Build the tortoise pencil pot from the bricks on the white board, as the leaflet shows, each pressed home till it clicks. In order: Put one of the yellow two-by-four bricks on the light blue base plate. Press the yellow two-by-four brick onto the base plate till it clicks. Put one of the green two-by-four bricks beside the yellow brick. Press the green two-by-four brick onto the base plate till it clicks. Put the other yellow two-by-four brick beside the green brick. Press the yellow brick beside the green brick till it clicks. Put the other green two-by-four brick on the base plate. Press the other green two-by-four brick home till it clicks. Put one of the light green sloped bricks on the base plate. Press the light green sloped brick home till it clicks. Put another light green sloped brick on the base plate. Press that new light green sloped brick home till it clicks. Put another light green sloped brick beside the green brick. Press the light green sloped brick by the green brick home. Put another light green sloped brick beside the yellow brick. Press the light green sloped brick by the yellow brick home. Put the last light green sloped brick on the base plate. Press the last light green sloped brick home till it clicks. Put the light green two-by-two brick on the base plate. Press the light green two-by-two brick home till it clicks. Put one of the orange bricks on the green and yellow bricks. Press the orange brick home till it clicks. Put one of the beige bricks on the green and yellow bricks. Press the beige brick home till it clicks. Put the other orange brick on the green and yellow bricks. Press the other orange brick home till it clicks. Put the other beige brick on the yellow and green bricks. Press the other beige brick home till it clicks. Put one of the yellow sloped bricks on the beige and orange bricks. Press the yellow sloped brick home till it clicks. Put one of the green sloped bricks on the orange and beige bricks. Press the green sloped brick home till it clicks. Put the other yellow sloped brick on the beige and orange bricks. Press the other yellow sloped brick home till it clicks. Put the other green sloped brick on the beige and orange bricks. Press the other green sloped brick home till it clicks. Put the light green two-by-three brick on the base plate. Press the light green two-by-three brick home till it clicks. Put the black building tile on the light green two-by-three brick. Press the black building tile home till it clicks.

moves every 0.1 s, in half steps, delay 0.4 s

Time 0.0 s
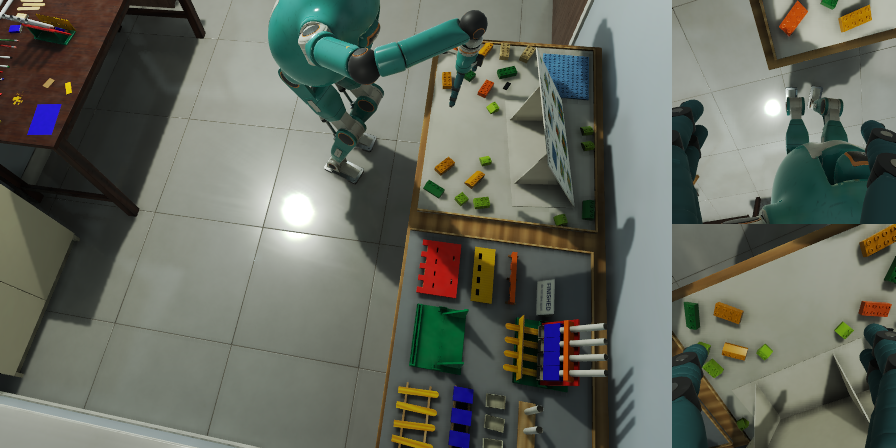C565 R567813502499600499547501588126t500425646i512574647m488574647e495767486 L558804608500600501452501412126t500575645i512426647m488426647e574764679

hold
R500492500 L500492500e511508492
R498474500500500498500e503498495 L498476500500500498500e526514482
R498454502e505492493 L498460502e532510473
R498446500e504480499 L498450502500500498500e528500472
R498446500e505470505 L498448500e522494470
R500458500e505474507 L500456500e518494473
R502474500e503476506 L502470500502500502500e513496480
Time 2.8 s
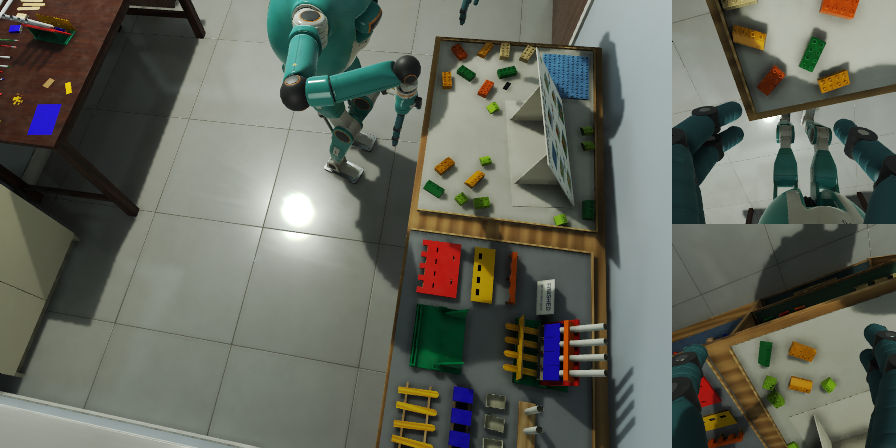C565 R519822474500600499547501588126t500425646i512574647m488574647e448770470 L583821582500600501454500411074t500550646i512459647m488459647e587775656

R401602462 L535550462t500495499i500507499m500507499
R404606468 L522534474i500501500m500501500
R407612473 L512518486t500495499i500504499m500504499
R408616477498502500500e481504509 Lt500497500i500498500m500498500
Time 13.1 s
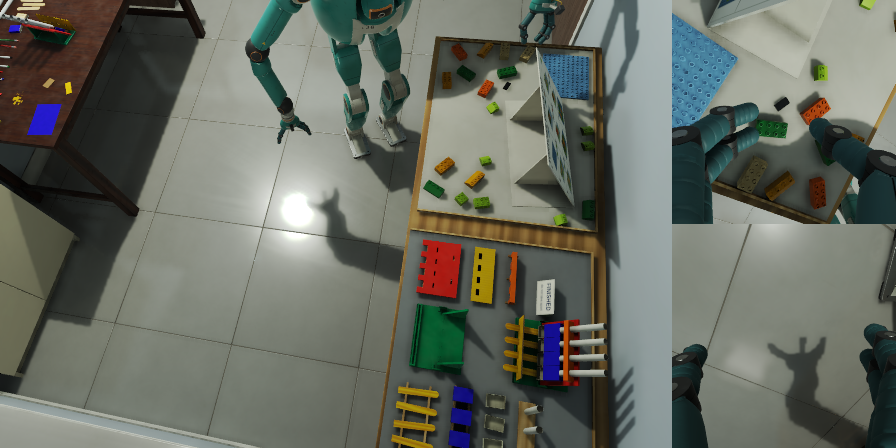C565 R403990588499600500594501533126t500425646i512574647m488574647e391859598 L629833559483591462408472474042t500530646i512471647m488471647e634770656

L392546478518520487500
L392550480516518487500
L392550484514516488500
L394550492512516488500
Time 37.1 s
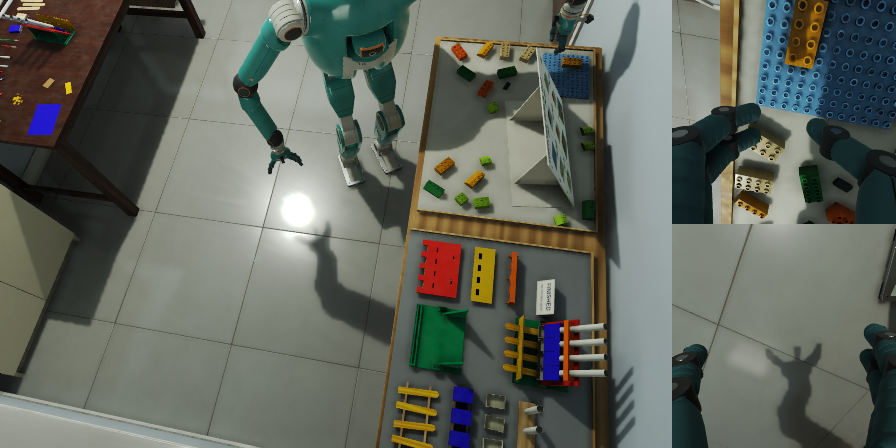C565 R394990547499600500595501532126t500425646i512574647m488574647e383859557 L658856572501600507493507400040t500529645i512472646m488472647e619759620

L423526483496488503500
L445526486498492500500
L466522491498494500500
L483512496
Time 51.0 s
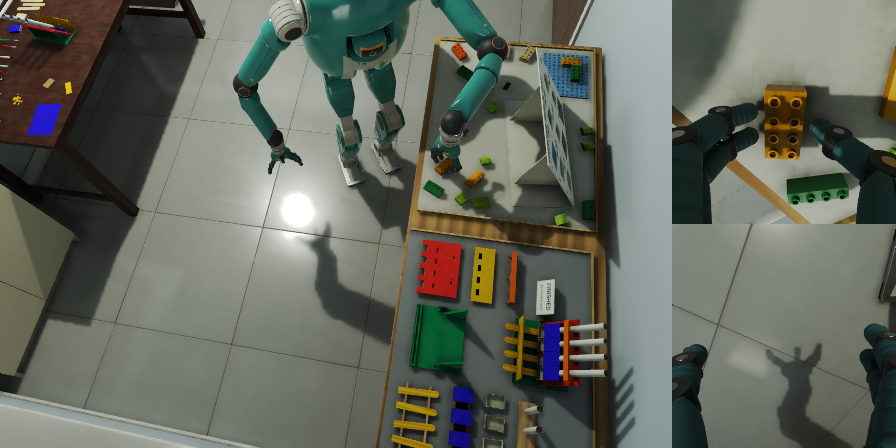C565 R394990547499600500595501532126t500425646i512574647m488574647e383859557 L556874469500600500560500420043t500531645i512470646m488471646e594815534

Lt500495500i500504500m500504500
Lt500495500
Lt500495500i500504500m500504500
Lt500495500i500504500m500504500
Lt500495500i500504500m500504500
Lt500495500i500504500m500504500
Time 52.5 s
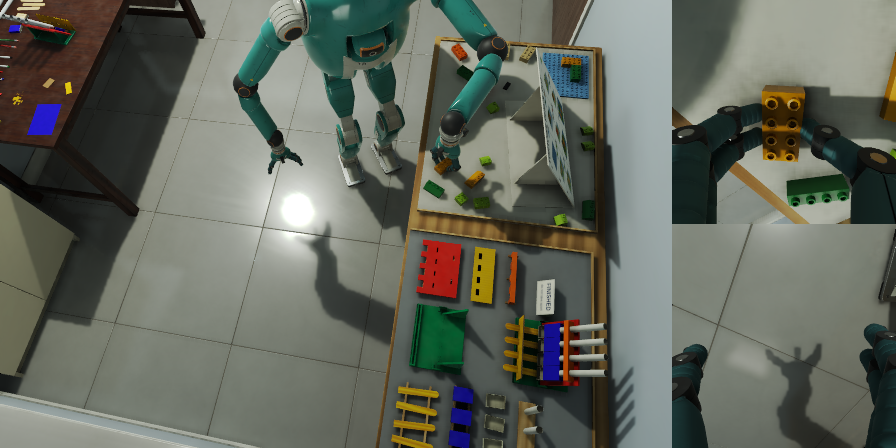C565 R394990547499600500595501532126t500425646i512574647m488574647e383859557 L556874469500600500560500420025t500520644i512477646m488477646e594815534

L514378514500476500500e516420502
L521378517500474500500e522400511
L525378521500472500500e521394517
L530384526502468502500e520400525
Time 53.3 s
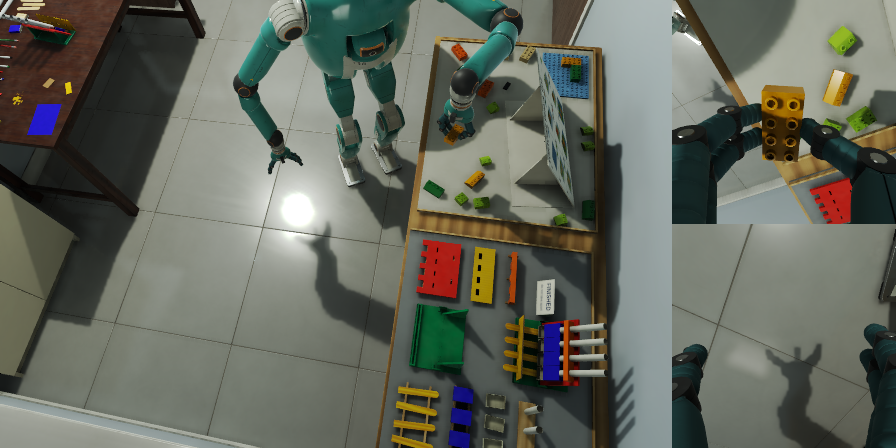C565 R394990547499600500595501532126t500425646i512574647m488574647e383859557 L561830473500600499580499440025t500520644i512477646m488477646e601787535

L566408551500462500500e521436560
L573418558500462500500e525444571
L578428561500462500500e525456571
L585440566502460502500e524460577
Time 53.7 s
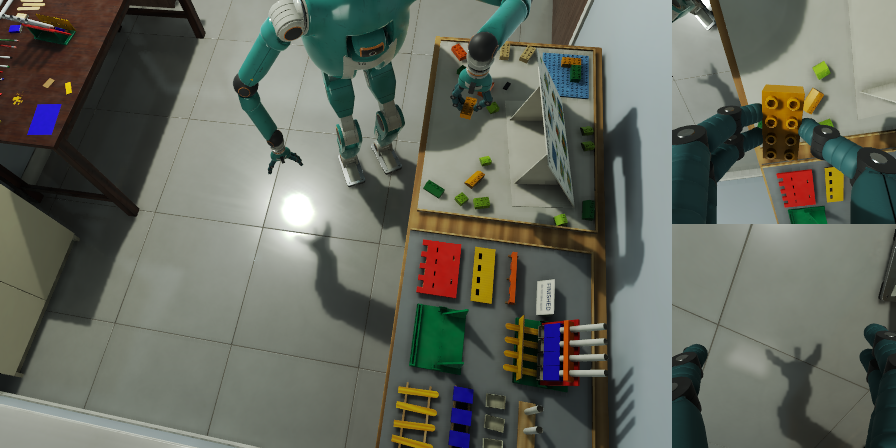C565 R394990547499600500595501532126t500425646i512574647m488574647e383859557 L570807481500600499593500463025t500520644i512477646m488477646e605767545

L591452569502458502500
L596468573500458500500
L598484574500460500500
L598498576502460500500t500472486m500526489
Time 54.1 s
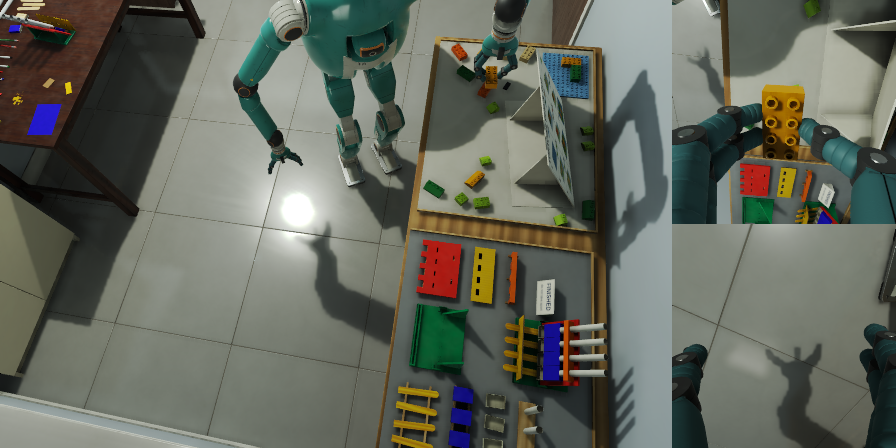C565 R394990547499600500595501532126t500425646i512574647m488574647e383859557 L586789492500600499599500490025t500520644i512477646m488477646e610755559

L598512574502460500500
L596528573502460500500
L593540571502460500500
L589552568500460500500
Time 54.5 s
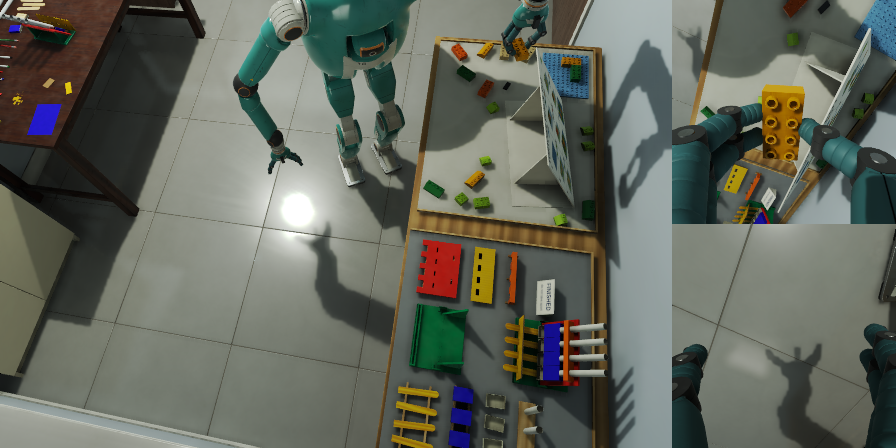C565 R394990547499600500595501532126t500425646i512574647m488574647e383859557 L606781508499600499598501521025t500520644i512477646m488477646e617753576

L584562564500460498500
L580574561500460498500
L573582558500462500500
L568588553500464500500
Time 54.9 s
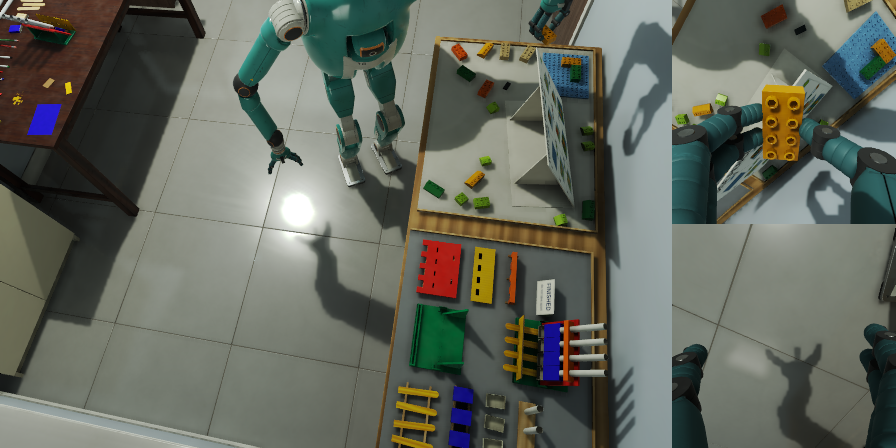C565 R394990547499600500595501532126t500425646i512574647m488574647e383859557 L627786524499600500587501549025t500520644i512477646m488478646e623759592

L564596547500466500500
L557602542500466500500
L550606537500468500500
L543610532500470500500
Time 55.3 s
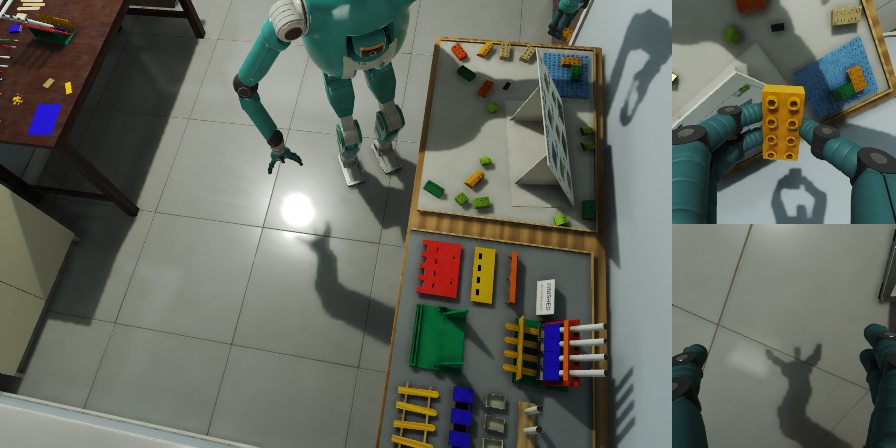C565 R394990547499600500595501532126t500425646i512574647m488574647e383859557 L644801537500600499569501572025t500520644i512477646m488478646e625766606

L539612529500470500500
L534616525500472498500
L529616520500476498500
L522606515500480500500
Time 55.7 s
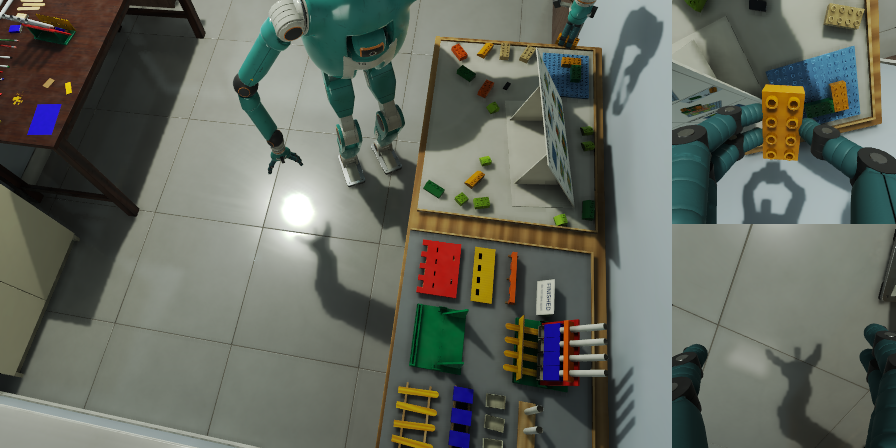C565 R394990547499600500595501532126t500425646i512574647m488574647e383859557 L656823546500600500549501587025t500520644i512477646m488478646e625770615

L518592512500484500500
L511572508500488498500
L507552505500492498500
L502528502
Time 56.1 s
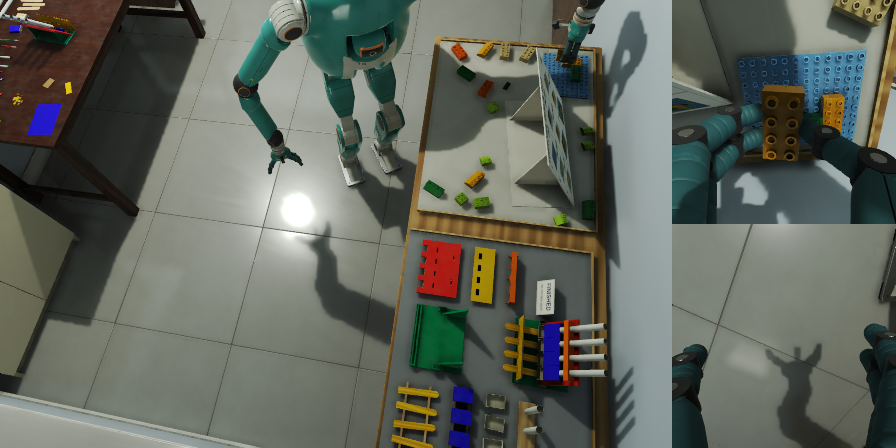C565 R394990547499600500595501532126t500425646i512574647m488574647e383859557 L664848552500600500530500595025t500520644i512477646m488478646e626772614

hold
L500500500
hold
hold
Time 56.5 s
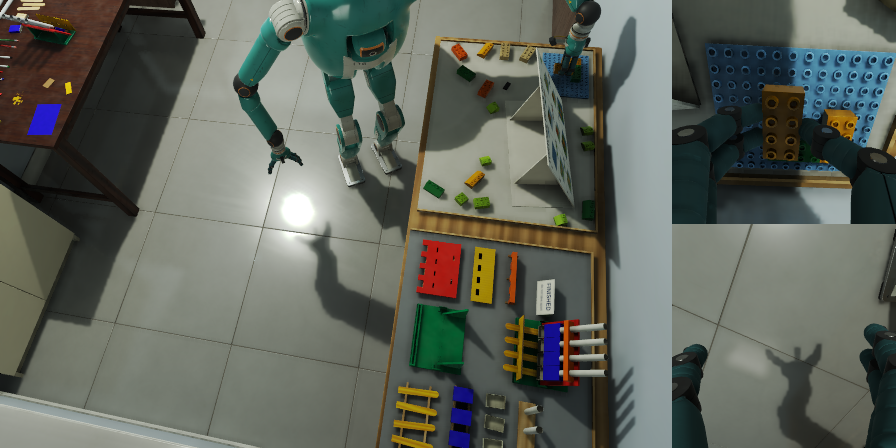C565 R394990547499600500595501532126t500425646i512574647m488574647e383859557 L667865554500600500521500598025t500520644i512477646m488478646e627774610

hold
L500500500496500501500
L498504498494502501500
L498514500496502501500
L500524500
L504524499t500472487i500526489m500526489
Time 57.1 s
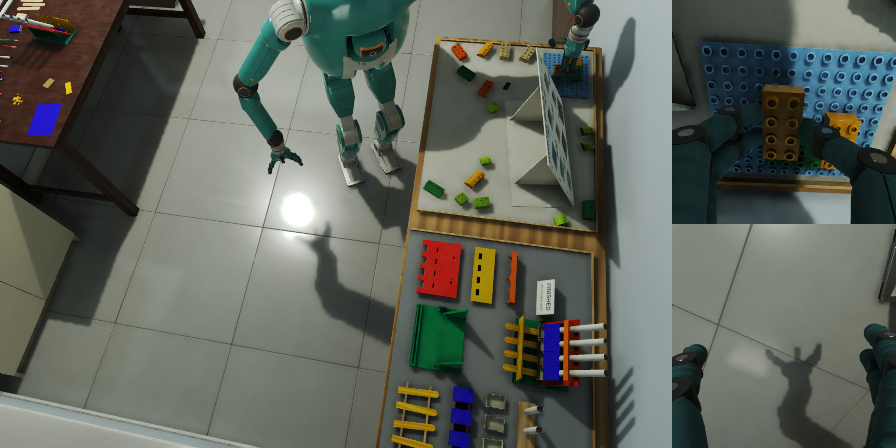C565 R394990547499600500595501532126t500425646i512574647m488574647e383859557 L667866554500600500521500598025t500520644i512477646m488478646e627774609

L504518499
L502510500
L502506500
L502504500
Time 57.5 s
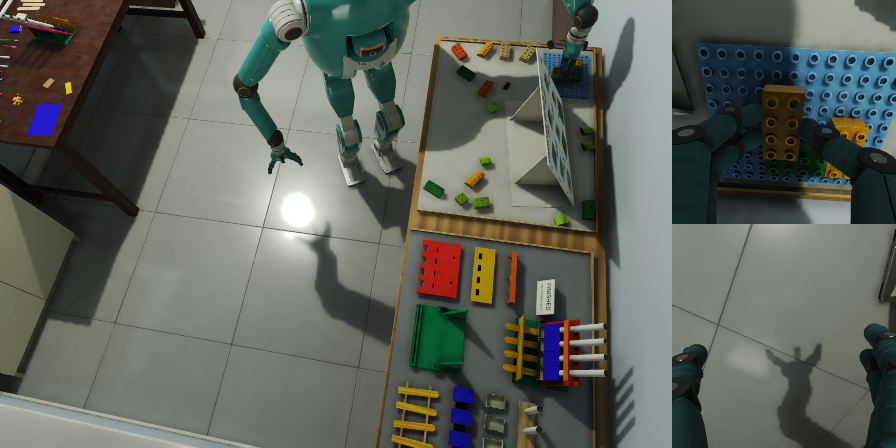C565 R394990547499600500595501532126t500425646i512574647m488574647e383859557 L666869554500600497521503598025t500520644i512477646m488478646e627775609

L500504500
L500506500
L500506500
hold
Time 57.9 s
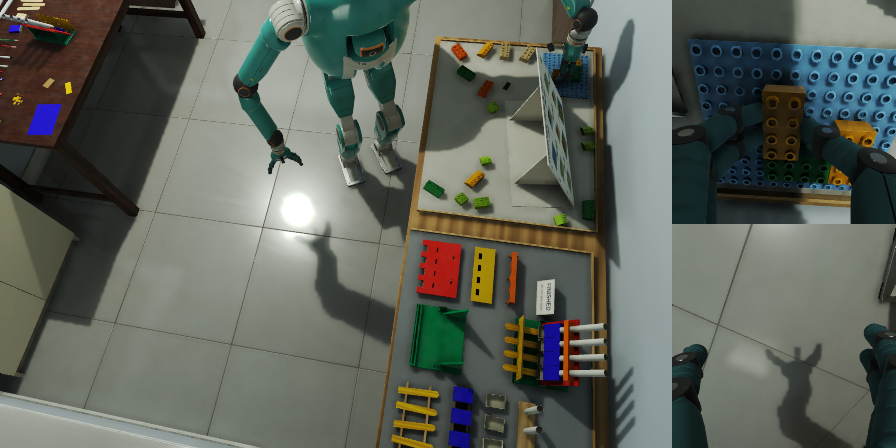C565 R394990547499600500595501532126t500425646i512574647m488574647e383859557 L667872554500600497521503598025t500520644i512478646m488478646e628776608

hold
L500506500t500478491i500519493m500520493
L500508500t500492498i500507498m500507498
L500506500t500501500i500499500m500499500
L500504500t500502500i500498500m500498500
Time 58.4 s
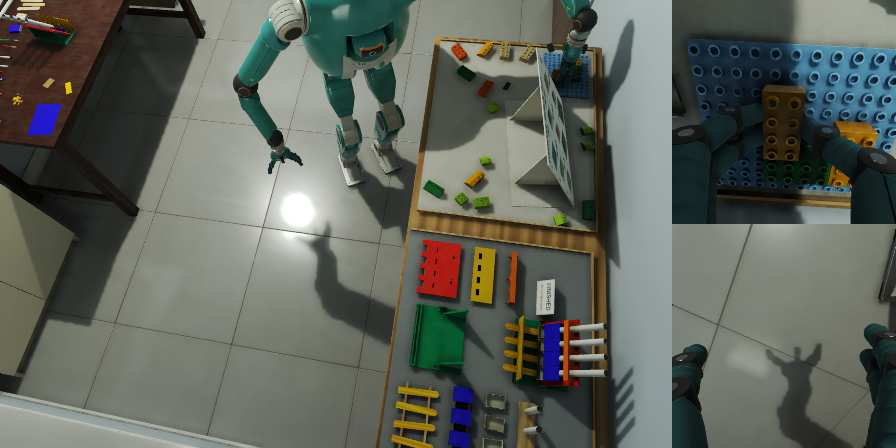C565 R394990547499600500595501532126t500425646i512574647m488574647e383859557 L667872554500600497521503598026t500521645i512478646m488478646e628776607

L499502496t500503500i500497500m500497500
L497494492t500504500i500496500m500496500
L497474490t500514500i500488500m500488500
L499460490498498500500t500521500i500486501m500486501
L500464484494490501500t500517500
L502474475488480502500t500507500m500493500
L504486469482470503500i500497500
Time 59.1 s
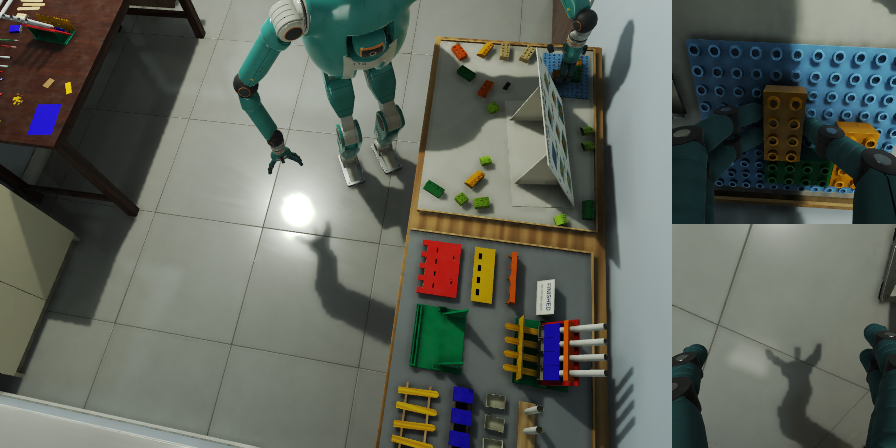C565 R394990547499600500595501532126t500425646i512574647m488574647e383859557 L667872553500600497521503598033t500524645i512474646m488475646e628776607

L503492467480468503500
L502500475484476502500
L502506486490486501500
L501512494
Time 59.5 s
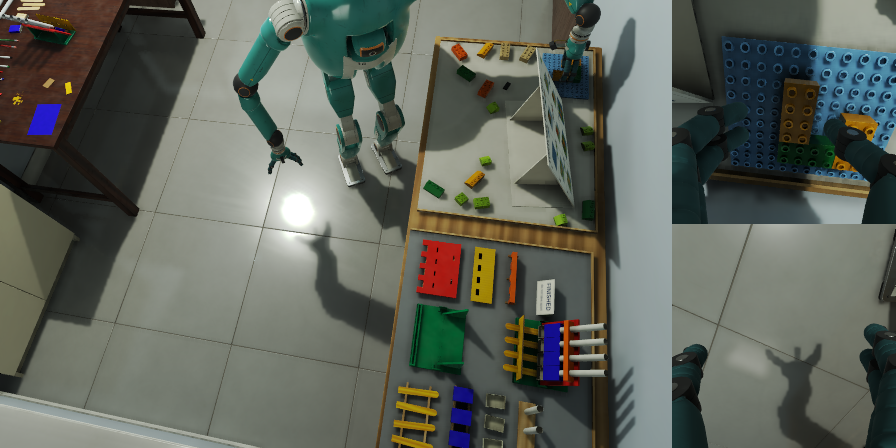C565 R394990547499600500595501532126t500425646i512574647m488574647e383859557 L667865549500600493514507599064t500543645i512461647m488461647e627775609

L500516498
L500522500
L500526502
L501530504
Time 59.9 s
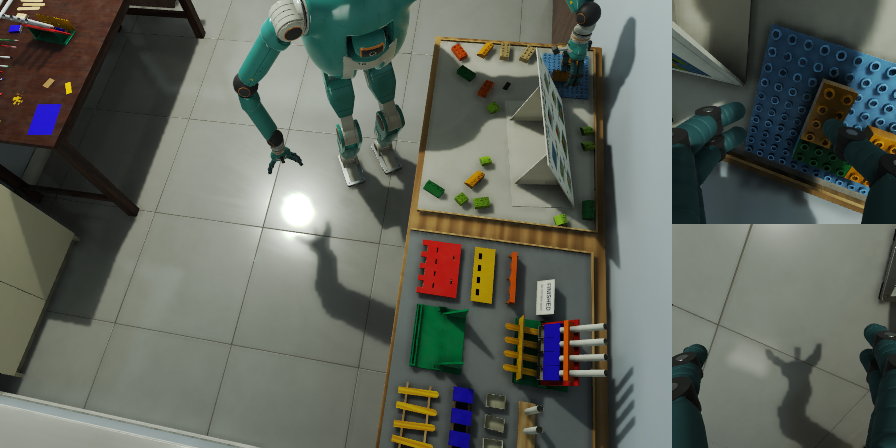C565 R394990547499600500595501532126t500425646i512574647m488574647e383859557 L667864544500598481496519598065t500542645i512460647m488460646e627775610

L500536502500500500500t500502501
L500532500t500504502
L500530498t500506503
L500530500t500507503
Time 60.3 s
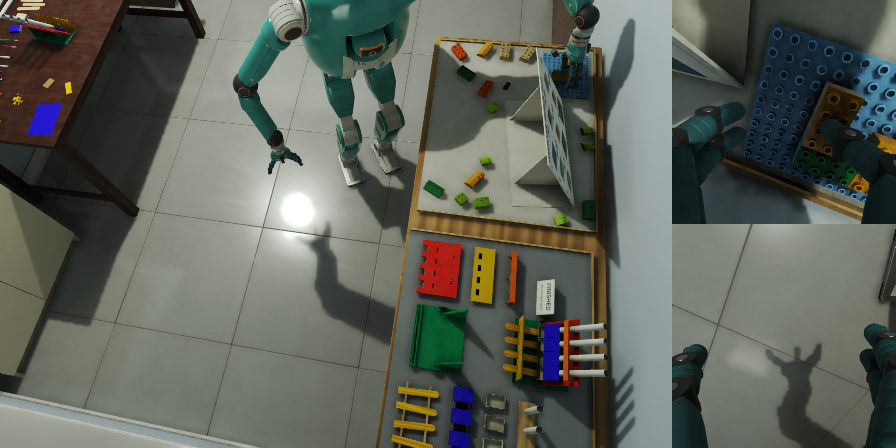C565 R394990547499600500595501532126t500425646i512574647m488574647e383859557 L667867544501598481495519598062t500539644i512460647m488460646e628775608

L500530502t500508503
Lt500509503
L500530502t500510503
Lt500512503
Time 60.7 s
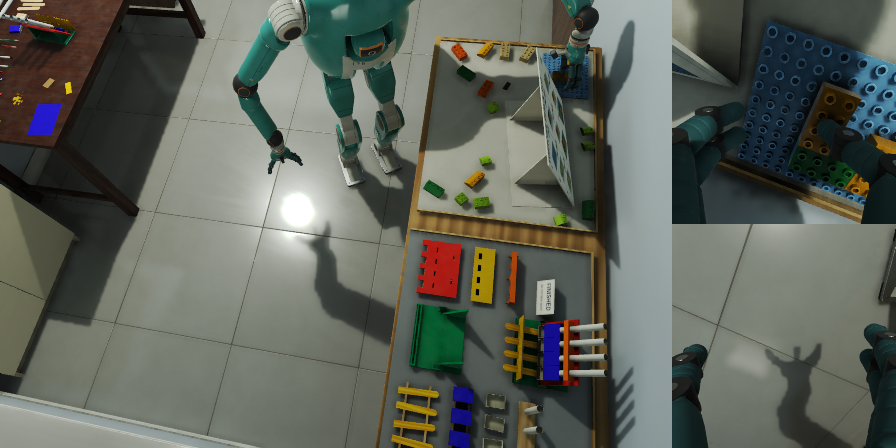C565 R394991547499600500595500532126t500425646i512574647m488574647e383859557 L667868544501599483495517598059t500536644i512460647m488460646e628776607

hold
L500528502t500513503
L500512500t500514503
L500492498t500515503
L500474500
L498462500494500499500t500509500
L498470500t500499499
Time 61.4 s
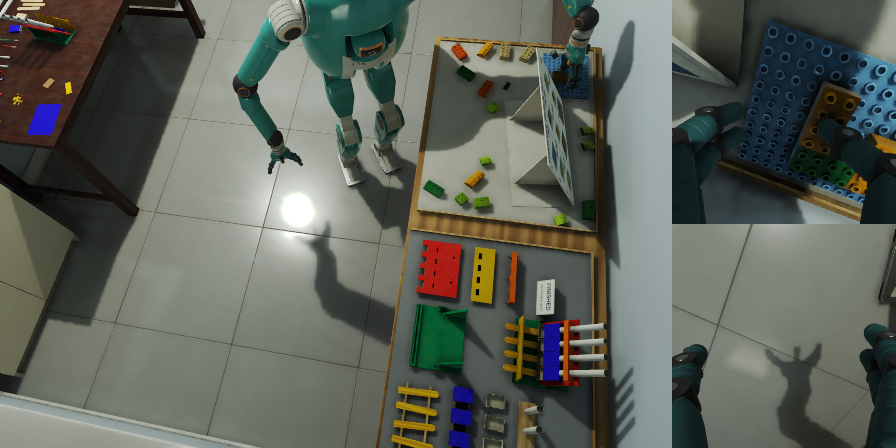C565 R394991547499600500595500532126t500425646i512574647m488574647e383859557 L667868544501599484495516599060t500537645i512460647m488460646e628776607

Lt500492498
Lt500490498
hold
hold
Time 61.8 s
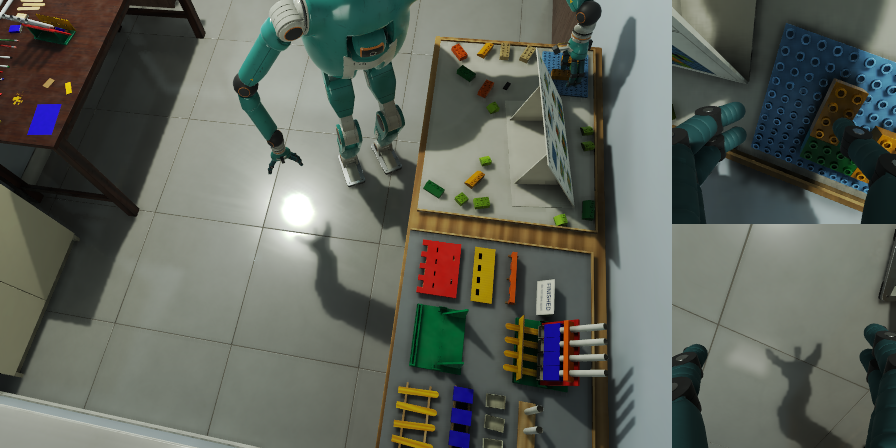C565 R394990546499600500595501532126t500425646i512574647m488574647e383859557 L667862544501598481495519598074t500552648i512460647m488460646e627774610

L492488501500520500500
L482478505500542500500
L473470512500562500500
L467468521500578500500
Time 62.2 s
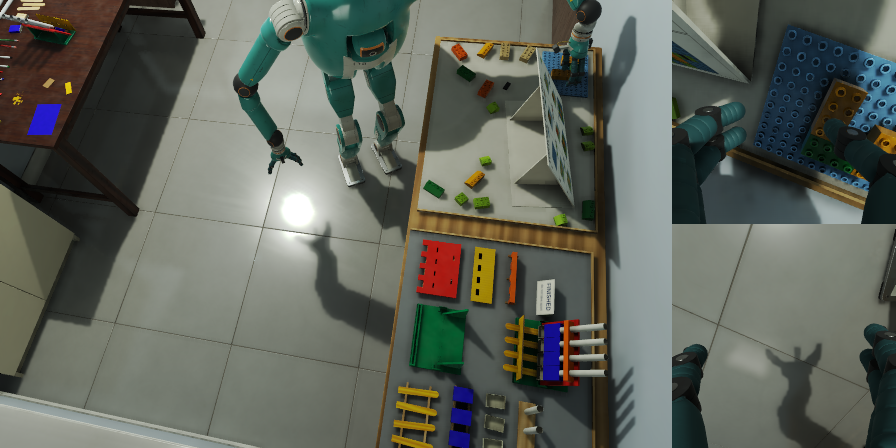C565 R394990546499600500595501532126t500425646i512574647m488574647e383859557 L667862543501598481495519598065t500542645i512460647m488460646e627774611

L464468532500588500500
L463474536500590500500
L463478538500592500500
L463480540500592500500e494500525
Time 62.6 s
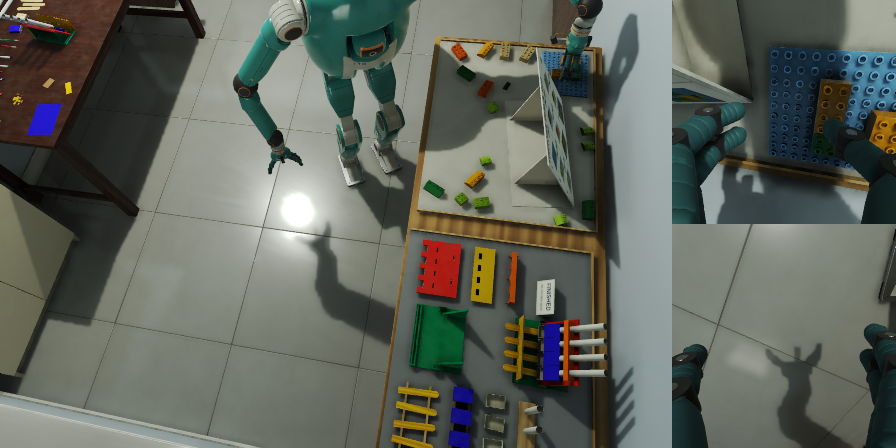C565 R394990546499600500595501532126t500425646i512574647m488574647e383859557 L663857545494598482529519594064t500542645i512460647m488460646e626773613

L464482542500592500500
L463484540500590500500
L463490540502590500500
L463488536500592500500
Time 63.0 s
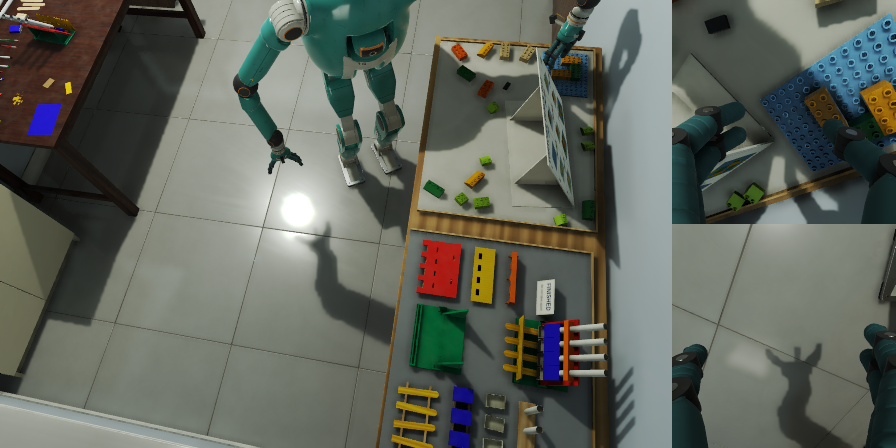C565 R394990547499600500595501532126t500425646i512574647m488574647e383859557 L655851553484598489581520555064t500542645i512460647m488460646e624771619

L465488534500592500500
L464490532500592498500
L466492527500590498500e491504522
L465494523500590500500
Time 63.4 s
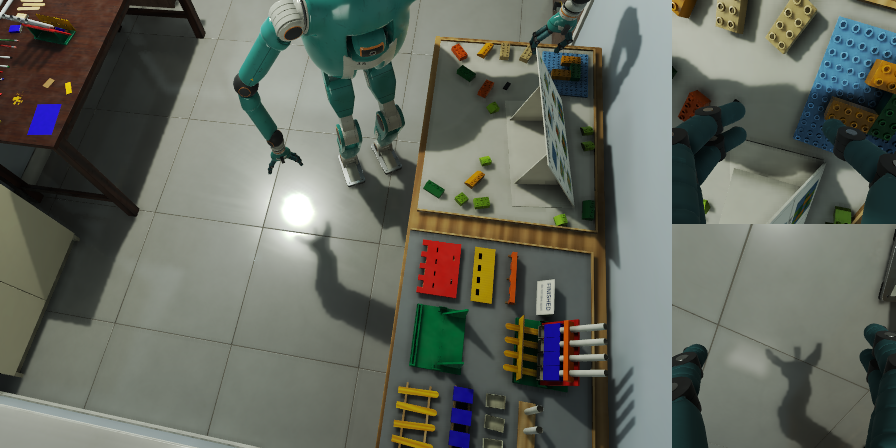C565 R394990547499600500595501532126t500425646i512574647m488574647e383859557 L647847562481598501598519493064t500542645i512460647m488460646e622770624

L466494517502590500500
L468494513502592500500
L468496505500590500500
L468496501500590500500e498504510
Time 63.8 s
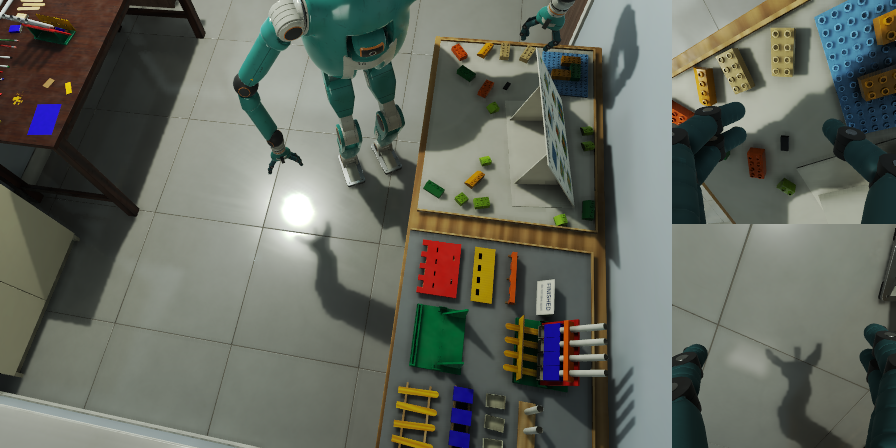C565 R394990547499600500595501532126t500425646i512574647m488574647e383859557 L640845569486598512572519433064t500542645i512460647m488460646e620770629

L467498495500590500500e499506508
L468498489500592500500e499504504
L471500484500590500500e500502498
L473500480500590500500e502502498
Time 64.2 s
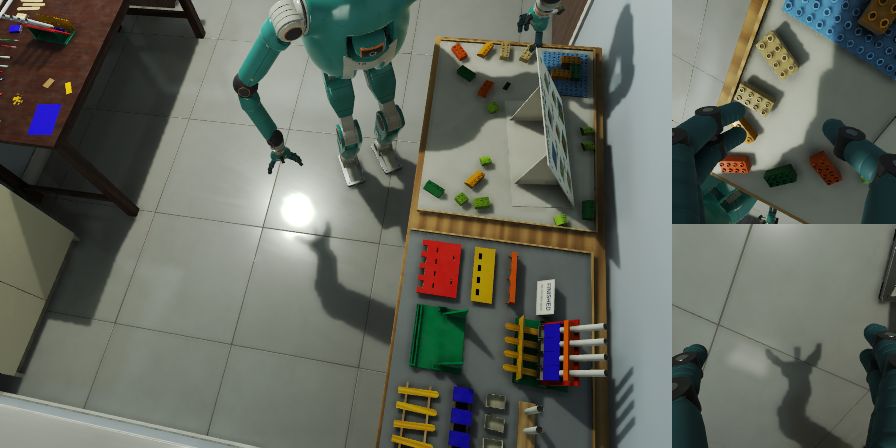C565 R394990547499600500595501532126t500425646i512574647m488574647e383859557 L633844571497598519514519403064t500542645i512460647m488460646e619769632

L472502472500590500500
L471506468500590500500
L472506464500590500500
L474506461500590500500
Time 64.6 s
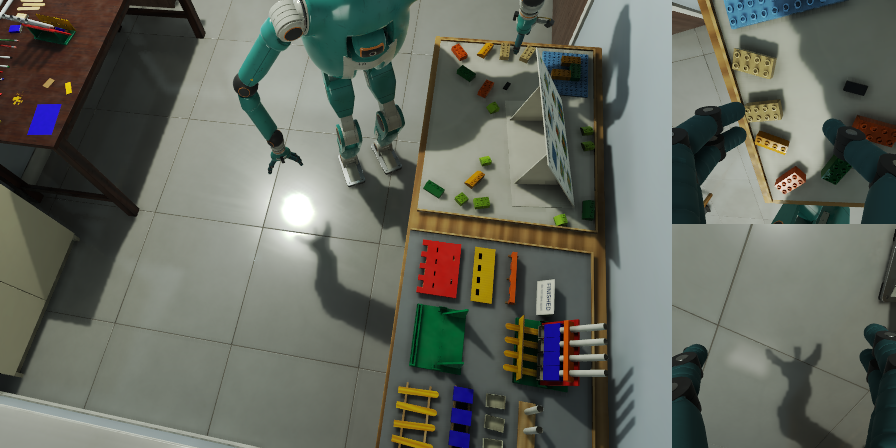C565 R394990547499600500595501532126t500425646i512574647m488574647e383859557 L627843569510598516450519416064t500542645i512460647m488460646e619770633

L475510457500592500500
L475512455500590500500e511508480
L477514451500590500500
L476516449498590500500
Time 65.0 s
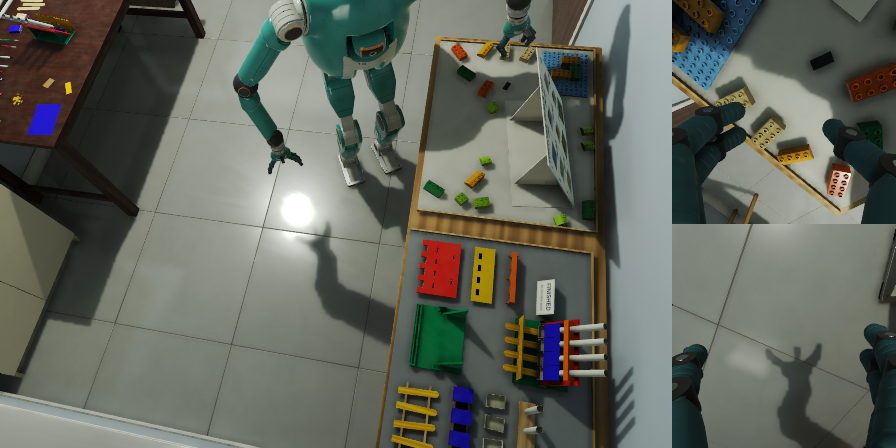C565 R394990547499600500595501532126t500425646i512574647m488574647e383859557 L621844561518598507408519465064t500542645i512460647m488460646e620770630

L477522453500590500500
L479524453500592500500
L479530455500592500500
L482534458498588500500
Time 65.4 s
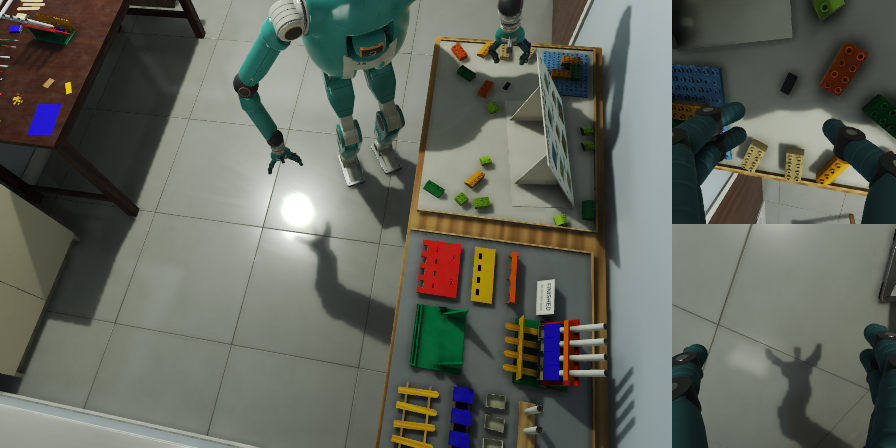C565 R394990547499600500595501532126t500425646i512574647m488574647e383859557 L615847551518598495407519530064t500542645i512460647m488460646e622770626

L485538466498582500500
L488538473500572500500
L490532485500556498500
L493522493500538498500
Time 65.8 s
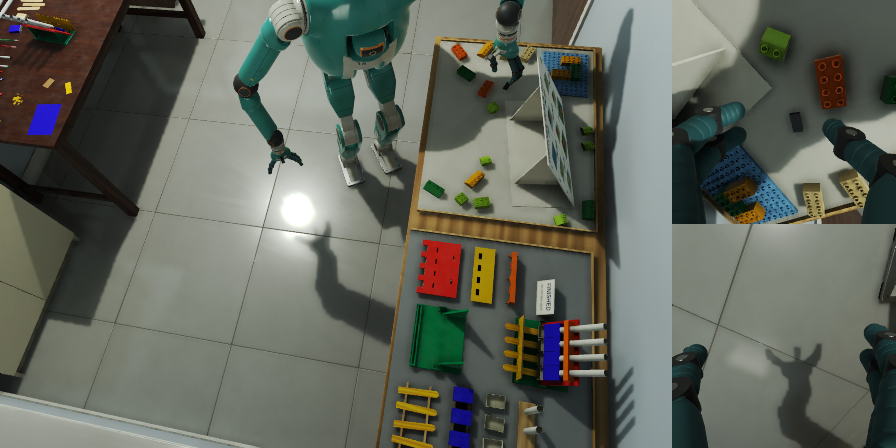C565 R394990547499600500595501532126t500425646i512574647m488574647e383859557 L610853541510598485446519582064t500542645i512460647m488460646e624770619

L496512499500520500500
L500504500
hold
hold
